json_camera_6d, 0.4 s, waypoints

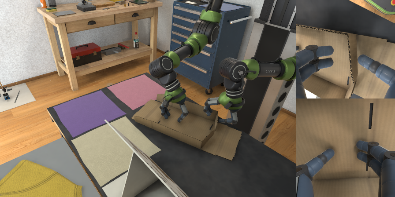R 110 80 925, 0 82 58, -85 -30 42, 40, tips 0 -30 145, 12 27 146, -12 28 146. L 276 82 885, -34 63 70, 77 61 -18, 39, tips 0 29 129, 12 -27 130, -12 -27 130. Base. Camera 617, 1 -82 -58
{"right": {"position": [0.110, 0.080, 0.925], "rotation": [-0.519, 0.493, -0.699, -0.855, -0.300, 0.423], "gripper": 0.040, "thumb": [0.000, -0.030, 0.145], "index": [0.012, 0.027, 0.146], "middle": [-0.012, 0.028, 0.146]}, "left": {"position": [0.276, 0.082, 0.885], "rotation": [0.538, -0.483, 0.691, 0.773, 0.610, -0.176], "gripper": 0.039, "thumb": [0.000, 0.029, 0.129], "index": [0.012, -0.027, 0.130], "middle": [-0.012, -0.027, 0.130]}, "base": [0.000, 0.000, 0.000]}

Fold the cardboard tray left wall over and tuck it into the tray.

{"right": {"position": [0.111, 0.080, 0.926], "rotation": [-0.519, 0.495, -0.697, -0.855, -0.301, 0.422], "gripper": 0.046, "thumb": [0.000, -0.032, 0.146], "index": [0.012, 0.031, 0.146], "middle": [-0.012, 0.031, 0.146]}, "left": {"position": [0.279, 0.098, 0.903], "rotation": [0.541, -0.484, 0.687, 0.776, 0.603, -0.186], "gripper": 0.040, "thumb": [0.000, 0.028, 0.129], "index": [0.012, -0.028, 0.131], "middle": [-0.012, -0.028, 0.131]}, "base": [0.000, 0.000, 0.000]}
